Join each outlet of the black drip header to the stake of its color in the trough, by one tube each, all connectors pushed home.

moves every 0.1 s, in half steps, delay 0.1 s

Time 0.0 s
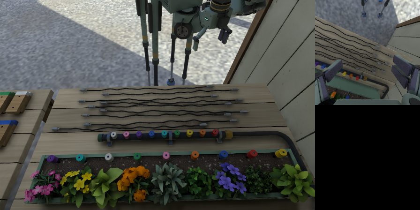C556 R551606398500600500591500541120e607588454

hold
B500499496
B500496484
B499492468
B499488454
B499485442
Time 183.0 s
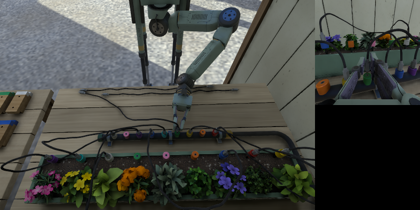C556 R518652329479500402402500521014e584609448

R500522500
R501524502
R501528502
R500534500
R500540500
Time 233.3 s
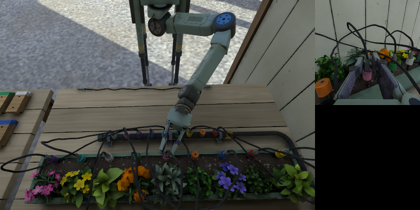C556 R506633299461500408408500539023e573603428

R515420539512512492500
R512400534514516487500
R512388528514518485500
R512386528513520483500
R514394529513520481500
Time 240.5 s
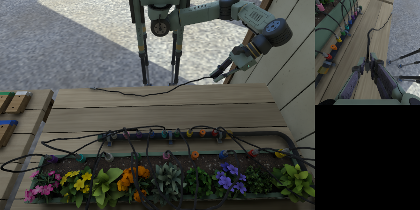C556 R560628373435574486468490594014e588602468

R478512446480454517500
R476518449478454516500
R476522449475456515500
R480524452475458513500
R480528454475458513500
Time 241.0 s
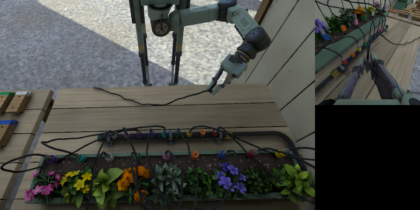C556 R554632359438558447434499575014e590610479

R481528458475460513500
R482528460474464511500
R483526463476466510500
R484526465476466510500
R487522468478470510500
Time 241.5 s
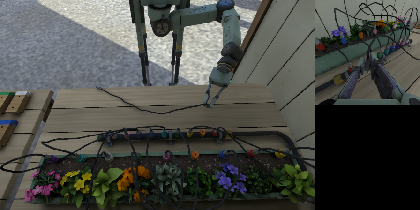C556 R550640348456538418413504549014e590615487

R487522468478472510500
R488522470478474510500e481408449
R488522470478474510500e479420433
R492520471477474508500e483452425
R497520472479472507500e497500434
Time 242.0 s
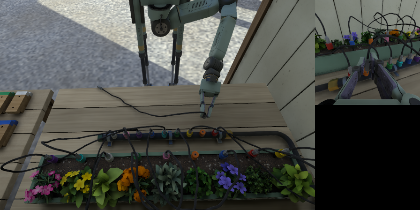C556 R547645339476516404403503524014e587598477

R497518472482474508500e507540445
R497518472484478508500
R495516472487486504500
R496512476494492502500
R499506484
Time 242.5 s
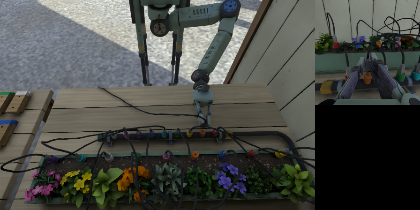C556 R546650331494501400400500506014e588605463

R499502490
hold
hold
hold
hold
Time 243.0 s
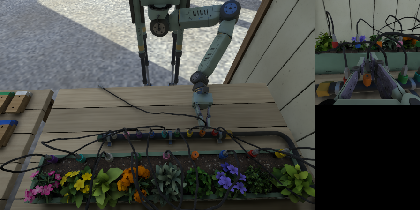C556 R546651329495501400400500505014e587606460

hold
hold
R501506497
R501512496
R499516496
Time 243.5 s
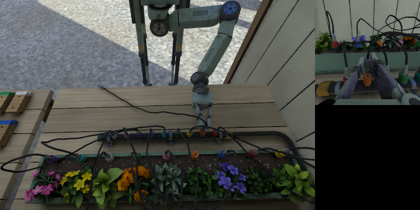C556 R546651329495501400400500505014e587607459

R500520500
R500522500
R500522500
R500530500
R499532498
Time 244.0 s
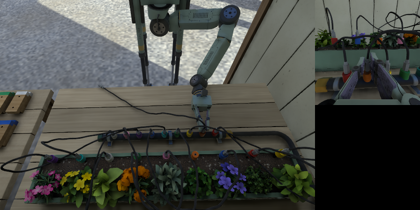C556 R546655329495499400400500505014e588611459

R499540498
R501546497
hold
hold
R501528497
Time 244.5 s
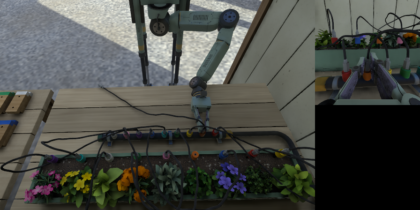C556 R546657329495496400400501505014e589616458

R501518497
R499508498
R499498498
R499496498
R500496500
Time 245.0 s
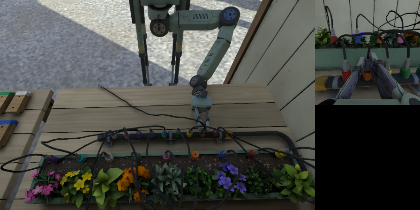C556 R546656329495500400400500505014e588613459

hold
hold
hold
hold
hold
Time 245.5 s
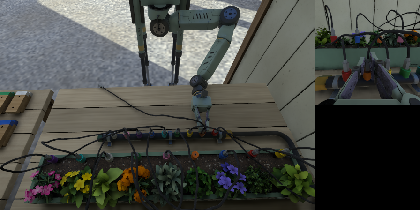C556 R546656329495501400400500505014e588612459

R500498500
hold
hold
hold
R500500500500500500510
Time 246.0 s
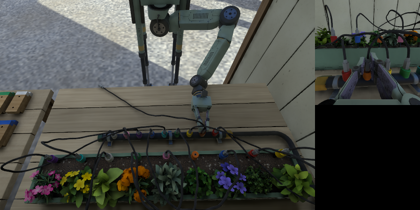C556 R546656329495501400400500505014e588612459

hold
hold
hold
R501500502
R501498508501498502500
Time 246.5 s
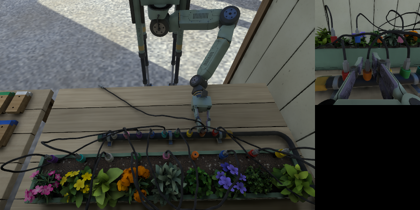C556 R546656329495501400400500505024e588612459

R501494516501494504500
R499490523504484507500
R499488528509474514500
R496490533513464519500
R496490539516460522500
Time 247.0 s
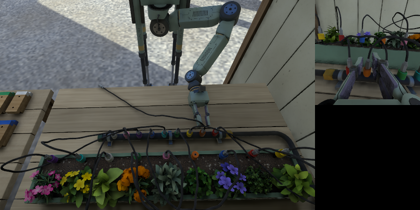C556 R546654335509505401401492491024e587607459

R494488544517458526500
R493486547516456528500e495500479
R488486551517458530500e497514478
R483486554517458532500e492504471
R475480557518458534500
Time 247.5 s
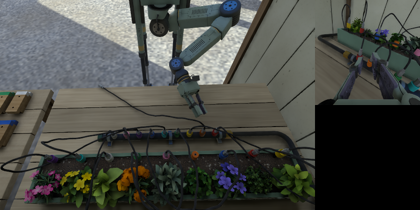C556 R543650347541527413416473452024e585602454

R467480558519460536500
R455478562519462538500e481488456
R443476564517466538500e476486453
R430474562517470538500e471480451
R416474558518472540500e464464451
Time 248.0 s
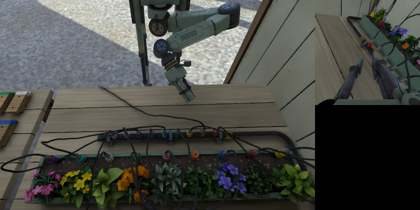C556 R533645362553553434446461426024e581600444

R398474556518476540500e455452448
R387474553517482538500e450468441
R377476548519488536500e447486429
R369480544517494532500e438492422
R364484540517498530500e429490423
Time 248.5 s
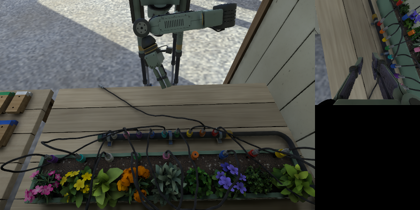C556 R503638378538580455476461411024e569592429

R364488534517502526500e424490426
R362492530519506525500e419494430
R364494529518510523500e417500437
R362498530518514521500e412504439
R360506529519516519500e406508441
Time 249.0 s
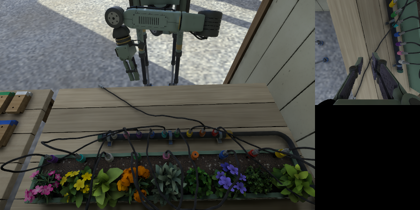C556 R471635386520592466480470407024e548589410

R360514529522520516500e401514445
R367520530524524515500e401526451
R376526533525526513500e405534456
R387532534526528508500e409538463
R408538533523528505500e423536473
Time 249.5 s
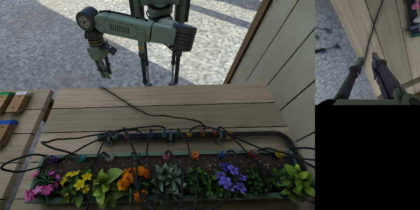C556 R432640396502599487462489408024e522594396

R429538533520526504500
R448534528513518502500
R467528522506510500500
R482520515504504501500
R492510507
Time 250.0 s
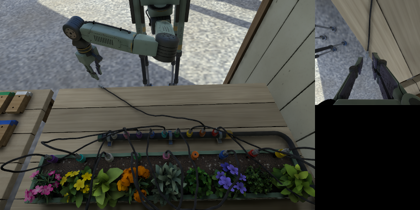C556 R418648403501600499447500415024e506602391

R497504503
hold
hold
hold
R498526501500502500500
R496556499
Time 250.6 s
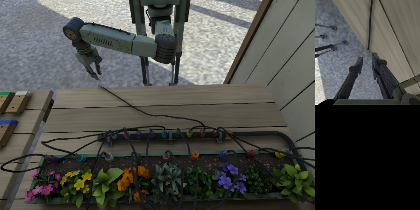C556 R417650404500600500447500415024e505603390

R496574499500504500500e502530493
R498576501
R500564500
R500554500
R500538500
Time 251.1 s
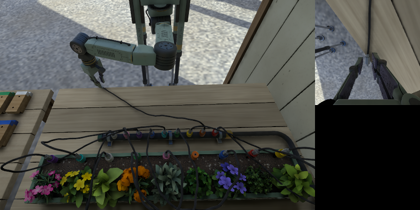C556 R416667404500600501445501417024e505611388

R500526500
R500516500
R500508500
R500502500
hold
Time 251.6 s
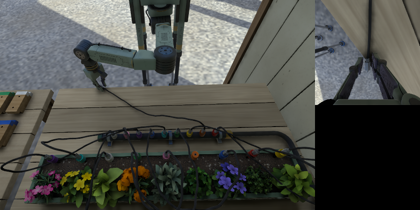C556 R416674404500600500445501416024e505615388

hold
R500500500500500500476
hold
hold
hold
hold
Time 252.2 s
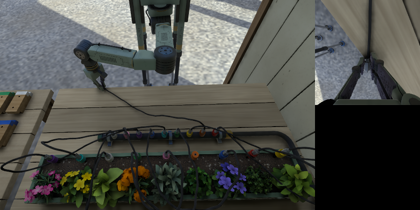C556 R416674404500600500445500416014e505615388

hold
hold
hold
hold
hold
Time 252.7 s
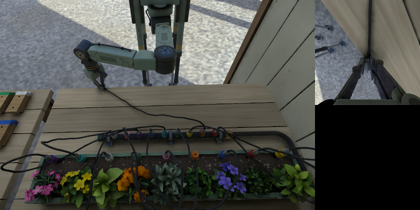C556 R416674404500600500445500416012e505615388

R500488500
R501470497
R506444492495502504500e515466506
R511420484489502510500e533450510
R518408473479504518500
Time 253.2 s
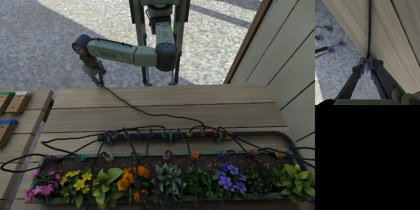C556 R417665402498600498444497417012e506612389

R526404464468508524500
R532408457461510528500
R531420456459510529500
R534422451455508524500e584478531
R539418447453506518500e578470537
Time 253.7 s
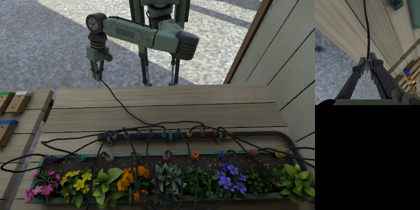C556 R423643393476593471443462427012e525602394

R546412442451502512500
R555404433451496506500
R563402424452492502500
R570402419454490501500
R572412421458488500500e558482546
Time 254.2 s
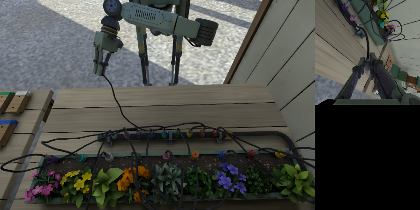C556 R439616374469566431448428454012e544595404

R575416417459486497500e554482547
R581418415458484495500
R585422414459484493500
R589430413461484492500
R595436413463482489500
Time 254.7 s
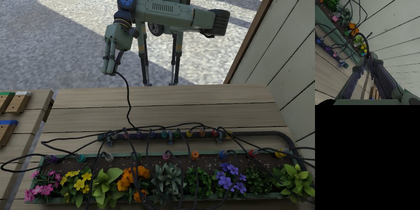C556 R460594352481537409449417477012e558592416

R596446417465482489500e537506536
R602452415466482486500e536506537
R606464415466482482500
R610478419470484479500
R615496421471484472500
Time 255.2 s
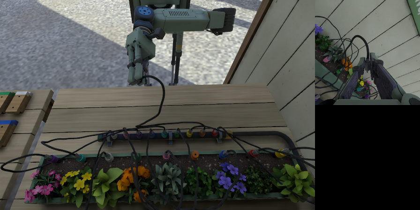C556 R488581329500508400440420494012e568595425

R617514427473484465500e534530531
R613536434478490459500e535536535
R609560442482494453500e538546538
R595586451492498450500e532544533
R579606459502498449500e524532528
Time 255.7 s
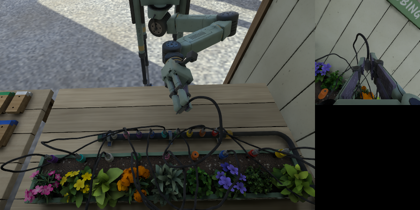C556 R518589311507485401415447502012e577604434

R557614464510498448500e511514515
R539616466517498450500e501496504
R521604470519500456500e490482491
R508586474519502462500e487478486
R501566478514502474500e489486485
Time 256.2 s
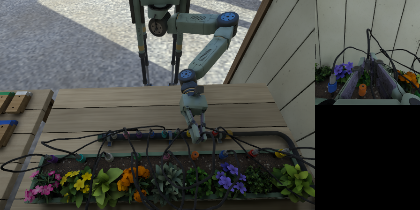C556 R530619302503494400401490498012e579607437

R501550483510502486500
R500536487
R499520492501500497500
R501510496
hold
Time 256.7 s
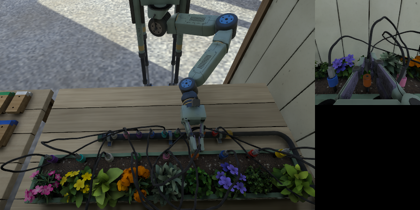C556 R530629298501500400400500499012e577608433

hold
hold
hold
R499504503
R499508503
R500514500
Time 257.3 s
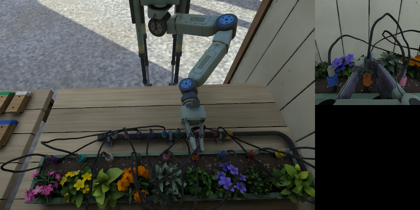C556 R529630298501500400400500499012e577608433

R500520500
R500520500
R500518500
R500524500
R500530500
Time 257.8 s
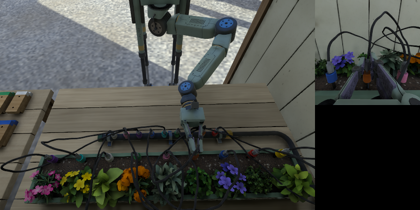C556 R529633298501498400400500499012e578612432

R500538500
R500538500
R500546500
R500552500
hold
